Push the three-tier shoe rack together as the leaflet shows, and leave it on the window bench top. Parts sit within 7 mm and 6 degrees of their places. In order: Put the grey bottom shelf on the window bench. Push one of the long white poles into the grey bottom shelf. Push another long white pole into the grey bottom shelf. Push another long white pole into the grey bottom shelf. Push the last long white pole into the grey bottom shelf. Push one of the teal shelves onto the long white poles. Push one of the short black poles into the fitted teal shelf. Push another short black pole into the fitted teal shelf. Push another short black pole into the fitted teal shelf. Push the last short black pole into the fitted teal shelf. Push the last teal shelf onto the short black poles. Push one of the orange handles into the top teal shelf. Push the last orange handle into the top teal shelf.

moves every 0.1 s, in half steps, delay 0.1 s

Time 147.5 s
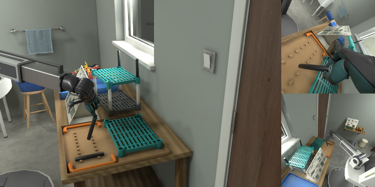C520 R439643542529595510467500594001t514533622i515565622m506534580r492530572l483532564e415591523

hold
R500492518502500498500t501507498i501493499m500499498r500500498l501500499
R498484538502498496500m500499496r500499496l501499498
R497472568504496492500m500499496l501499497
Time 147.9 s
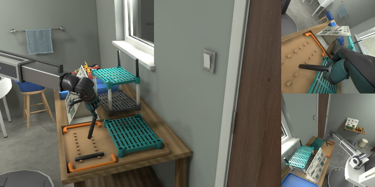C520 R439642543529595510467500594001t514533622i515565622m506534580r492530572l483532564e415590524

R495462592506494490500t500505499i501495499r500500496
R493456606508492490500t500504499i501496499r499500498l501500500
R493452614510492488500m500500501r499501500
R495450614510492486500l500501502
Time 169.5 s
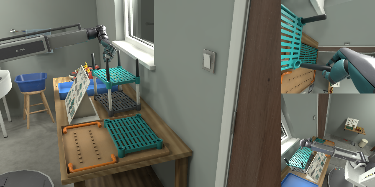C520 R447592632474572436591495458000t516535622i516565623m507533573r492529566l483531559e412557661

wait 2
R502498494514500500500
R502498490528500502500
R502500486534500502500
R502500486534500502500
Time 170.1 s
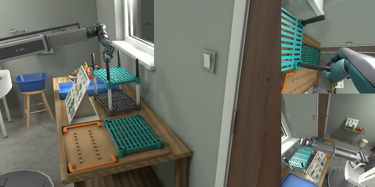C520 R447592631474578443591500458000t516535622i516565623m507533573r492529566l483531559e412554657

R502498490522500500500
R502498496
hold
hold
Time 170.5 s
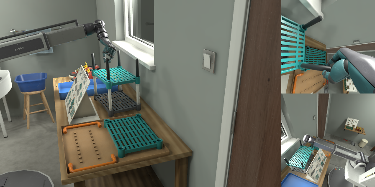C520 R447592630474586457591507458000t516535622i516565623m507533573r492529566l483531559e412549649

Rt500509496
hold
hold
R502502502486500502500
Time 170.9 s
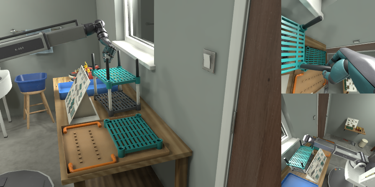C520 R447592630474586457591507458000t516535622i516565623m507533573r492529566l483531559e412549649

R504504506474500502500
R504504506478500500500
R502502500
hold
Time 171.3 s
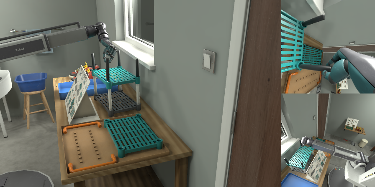C520 R448593631473579446591502458000t515535622i516565623m507533573r492529566l483531559e413553655

hold
hold
R506500496
R508502494
R506506494
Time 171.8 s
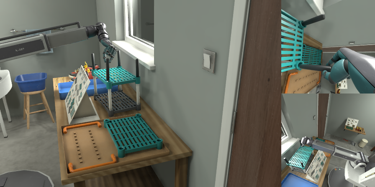C520 R448593630473579446591502458000t515535622i516565623m507533573r492529566l483531559e413553655

R504512496
R502518498
R502520498
hold
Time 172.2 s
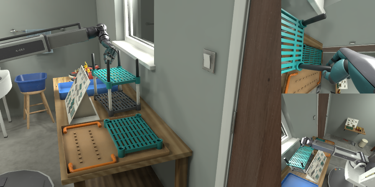C520 R448595630473579446591502458000t515535622i516565623m507533573r492529566l483531559e414556655

R502504498
hold
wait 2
R498504498
R496508500t501507498i501496499
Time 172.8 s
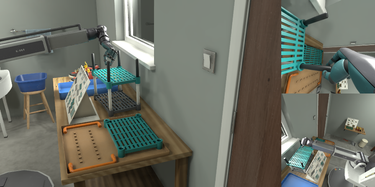C520 R449597630473579446591502458000t515535622i516565623m507533573r492529566l483531559e414557655

R496510502t500502500i500499500r500500499l501500500
R496508500t500499500i500501500r500500501l500500501
R498506500r499500500l500500501
R500506498t500499499i500501500r499500500l500500501
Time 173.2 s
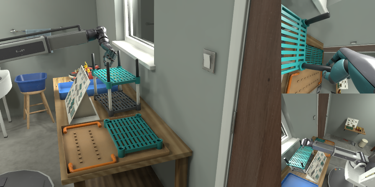C520 R447599630473579446591502458000t515534622i516566623m507533573r492529566l483531559e413559655

R502504498i500501500r500500499l501500500
Rt500497500i500503500l501500500
Rt500493500i500505500m500501503r500500503l500500502
Rm500501508r500500505
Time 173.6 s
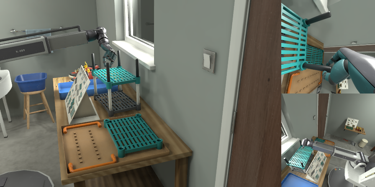C520 R447600630473579446591502458002t515533621i516567623m507533573r492529566l483531559e413559655

Rt500495500i500502500m500501506r500499506l500499506
Ri500499500r499502508l500501508
Rm500501503
R502492498r499502505l500502506
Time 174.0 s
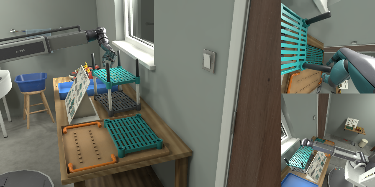C520 R447600630473579446591502458011t515526622i516571623m507533579r492529572l482530563e413559655

R502474498m499503507r500501502l500501502
R500460498m499502506l500501502
R500454498l500501502
R502462498
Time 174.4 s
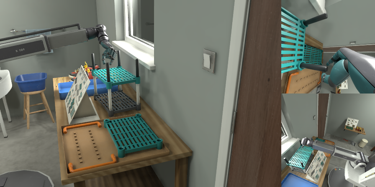C520 R447595630473580446591502458012t515526622i516570623m506536585r491531578l482532569e413555655

R502478498l500500501
hold
hold
Ri499500500
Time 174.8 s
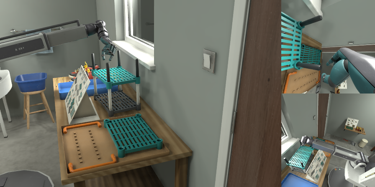C520 R447589630473580446591502458012t515526622i516570623m506536587r492531578l482532570e413550655

Rt500497501i500504500m500501503
Rt499488502i502514500m499510516
Rt500479502i504524498m498530531
Rt500471500i506524497m500552533
Rt501477499i506522496m501552521
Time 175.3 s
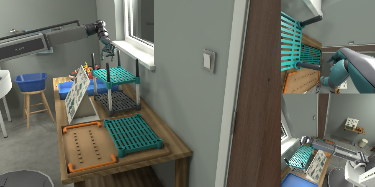C520 R447589630473579446591502458043t515511624i518587623m505553610r492531578l482532570e413551655

Rt500483498i505513497m502537507
Rm501523500
hold
Rt500500499i500499500m500500499
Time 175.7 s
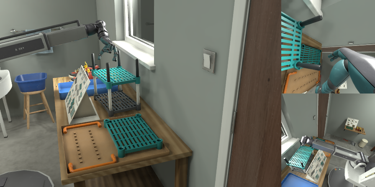C520 R447589630473579446591502458093t515491622i523603619m506598623r492531578l482532570e413551655

R502504484504504500500t500504500i500496502m500492500
R504510466510508500500t500508500i500493502m500489500
R505518438520514498500t500510500i500491502m500489500
R505526412528520496500t500511500i500491502m500489500
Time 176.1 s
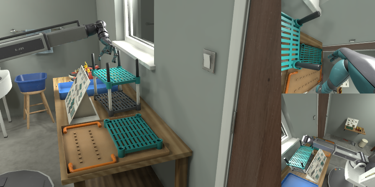C520 R448591626471582451589504454086t515496622i524599621m506594623r492531578l482532570e414551651

R505532390534526496500t500511500i500493502m500489500
R506534382536528496500t500512500i500493501m500495500
R510540380536530494500t500510500i500491501m500496500
R517546386534534492500
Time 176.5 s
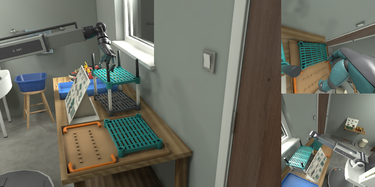C520 R448599604467592479579514440062t515509622i524589623m506584623r492531578l482532570e417551626

R523552390530538492500t500499500i500494500
R527558394528542492500t500499500i500497500
R529562396528544490500t499500500
R531564396526544488500t500501500i500499500m500498500
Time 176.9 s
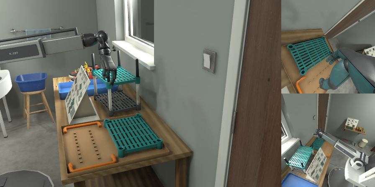C520 R453611581472595511559526424056t515511622i524582623m506582623r492531578l482532570e423557597

R529564398524544490500t500507499i500496500m500495499r500499497l501500499
R529564400524544490500t500501500i501500500m500500499r499500500l500500501
R529566402522542490500i500501500m500501500
R525568402518542492500r500500501
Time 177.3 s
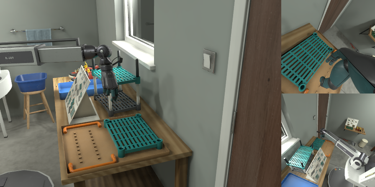C520 R460625560487592536535538414050t515515622i524580623m506580622r491531578l482532570e429567571

R523568402514540492500
R523568406512538492500
R523570404512540494500
R523570406512538494500r500500499
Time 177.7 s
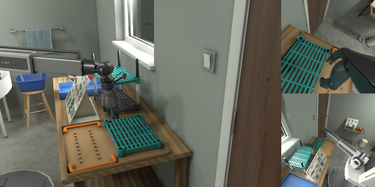C520 R465638542503588547514546412053t515514622i524581623m506581623r491531579l481532571e432580549

R523570406510538494500
R521570410510536494500
R517566426510530494500
R513562444506524494500
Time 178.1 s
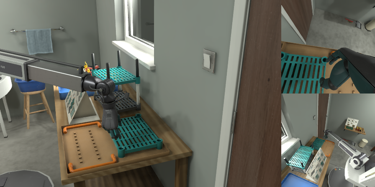C520 R471655520522583552490555417053t515513622i524581623m506581623r491531578l481532571e436594529

R508550466504516498500
R504532486
R500516498
hold
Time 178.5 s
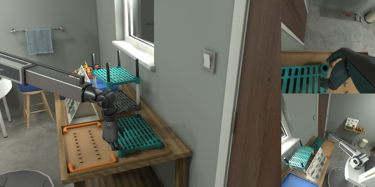C520 R473664514528581552483558420053t515513622i524581623m506581623r491531578l481532571e438603521

hold
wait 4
R502500502
R500500504
hold
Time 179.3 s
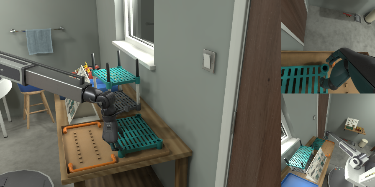C520 R473664514528581552483557420053t515513622i524581623m506581623r491531578l481532571e437604521

hold
hold
R500514502
R500528506
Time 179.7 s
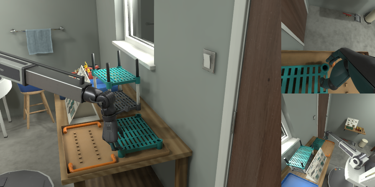C520 R472665514528581552483557420053t515513622i524581623m506581623r491531578l481532571e437604522

R502532512500502500500
R502532516
R504532518
R504530518
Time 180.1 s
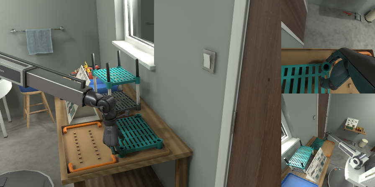C520 R472671516529581552482557420053t515513622i524582623m506582623r491531578l481532571e437609523

R502528512
R502526506t500502500
R502518502t500505500
R502512500
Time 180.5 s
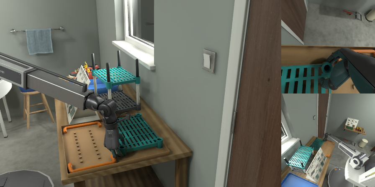C520 R473676519529581551482557420052t515514622i524582623m506580623r491531578l481532571e438615525

R502512502
R502512504
hold
Rt500497500i500499500m500501501
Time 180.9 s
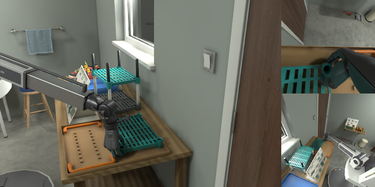C520 R473677518529581550482556419045t515518622i524579623m506577622r491531578l481532571e438615525

Rt500502499i500497500m500499500r500500498l501500499
Rt501504499i500496500m500498500r500499496l501500497
Rt501506499i500496500m500497500l502499496
Rt500506499i500496500m500497500r500499496
Rr500499496l501500497
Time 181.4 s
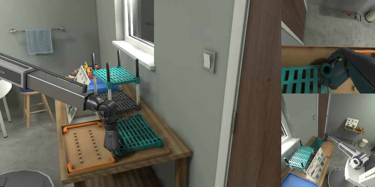C520 R473678518529581551482556419042t515518622i524576623m506575622r491531576l482532569e438616525

Rt500507499
Rr500500497
hold
R504502506
R504494506504500498500
R502480504
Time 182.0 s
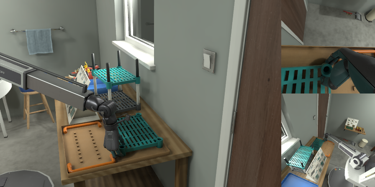C520 R473678518529581551482557420041t515518622i524575623m506574622r492530572l482531565e438616525

R500466500t500506499i499494499m500494499l501500500
R500460500t501507499i499493499r500500498
R500464500t501510498m500493499r500500497l501500499
R500472500t502513497r500499496l501500498
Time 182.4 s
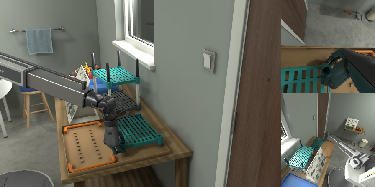C520 R473672519529580552483558420040t514519622i524574623m506574622r492530572l483531564e437611525

R502484500
R502492500504500500500t503516496i499493499m500492498r500500496l501500498
hold
Rt504518495i499492499m500491498r500500496l501500498
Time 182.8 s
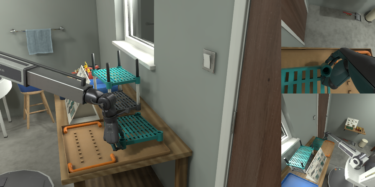C520 R473668519529580552482558420040t514519622i524574623m506574622r492529569l483531562e438607525

Rt504519495m500490498r500500496l501500498
R500500502504500498500t505520495i498491499l501500498
hold
Rr499500497l501500499
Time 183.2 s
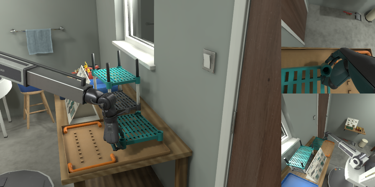C520 R473668519529580552483558421039t514520622i524574623m506574622r492529566l483531559e437607525

R500498500504500500500
R500490500
R500482500
R500468504
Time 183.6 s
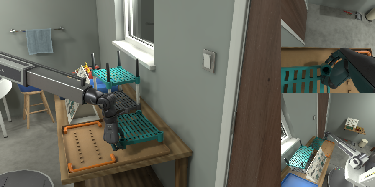C520 R473667518529580553483559421039t515520622i524574623m506574623r492529564l483531557e437607525

R500452506504498500500
R500434508
R498420510506498500500
R498404512
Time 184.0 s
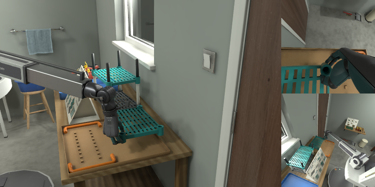C520 R473660519529580553483559421039t516520622i524574623m506574623r492529564l483531557e437598525

R498396514506498500500
R498392514508498500500
R498392516508498502500
R500390516508498502500
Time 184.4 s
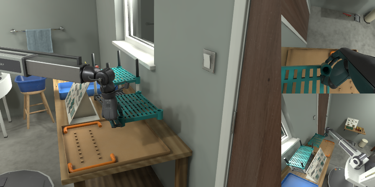C520 R473639522528579555484560422039t516520622i524574623m506574623r492529564l483531557e437579527

R500390516
R498390516508498500500
R498392518508498500500t502519495m500489497
R498392520508498500500
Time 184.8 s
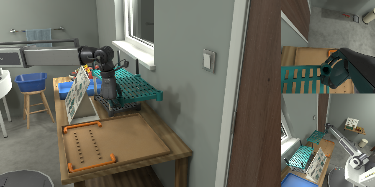C520 R472612526526577558484563424039t516520622i524574623m506574623r492529564l483531557e437559528

R496396522508498500500
R494406532508496500500
R491416544506496502500
R485432558506496502500
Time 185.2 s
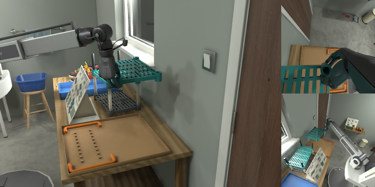C520 R471593530525576560484565425039t515520622i524574623m506573623r492529564l483531557e437540531

R481448568
R477462584508496500500
R473470594508496500500
R471478600508496502500
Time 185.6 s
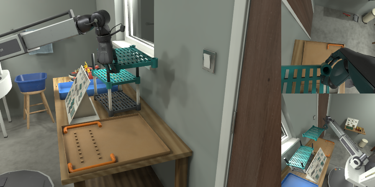C520 R467578546523574563486566427039t515520622i524574623m506573623r492529564l483531557e433529543

R471482602508496502500
R471486604506496500500
R471490602504496500500t501519495i499489499
R473492604
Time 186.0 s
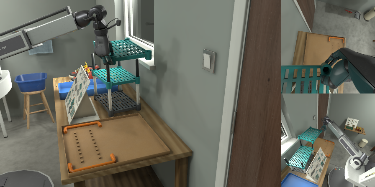C520 R460574568521573565487568428039t515520622i524574623m505573623r492529564l483531557e427526561

R475496606
R475500606
R477502608502498500500
R479506606500500498500
